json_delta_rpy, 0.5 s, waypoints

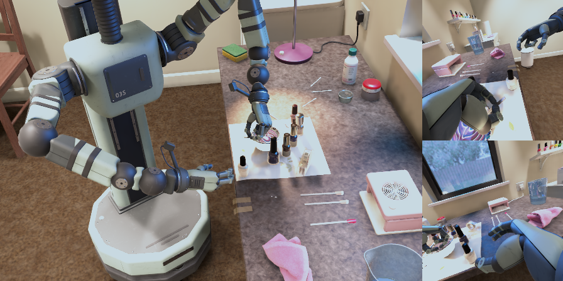R 531 66 102, -43 79 -43, 88 48 -1, 47, tips 12 9 105, 20 69 106, 5 69 105, -8 34 56. L 432 241 56, 1 -54 -84, -100 -2 0, 0, tips 14 -30 90, 16 -45 92, 5 -38 54, -9 -36 48. Camera 1313 -381 955, -67 37 -64, 53 84 -8

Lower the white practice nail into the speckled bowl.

{"right": {"position": {"x": 0.0, "y": -0.1, "z": 0.0}, "thumb": {"thumb_x": 0.1, "thumb_y": 0.0, "thumb_z": 0.0}, "index": {"index_x": 0.0, "index_y": -0.1, "index_z": 0.0}, "middle": {"middle_x": 0.0, "middle_y": 0.1, "middle_z": 0.0}, "ring": {"ring_x": 0.0, "ring_y": 0.0, "ring_z": 0.1}}, "left": {"position": {"x": 0.0, "y": 2.0, "z": -3.8}, "rotation": {"roll": 0.0, "pitch": 0.0, "yaw": 0.1}, "thumb": {"thumb_x": 0.2, "thumb_y": -3.4, "thumb_z": -1.6}, "index": {"index_x": 0.4, "index_y": 3.5, "index_z": -1.9}, "middle": {"middle_x": 0.0, "middle_y": -0.1, "middle_z": 0.0}, "ring": {"ring_x": 0.0, "ring_y": 0.4, "ring_z": 0.4}}}
